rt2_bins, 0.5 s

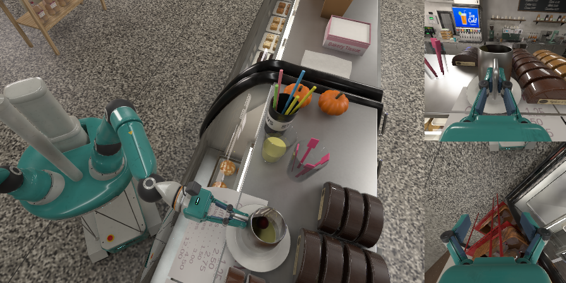R 525 -197 1069, 0 0 -100, 0 100 0, 96. L 634 486 1320, 70 71 0, 71 -70 0, 7. Camera 729 349 1912, -46 24 -85, 43 90 3

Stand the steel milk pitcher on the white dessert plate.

0 128 128 128 128 128 128 0 128 128 114 128 127 128 254
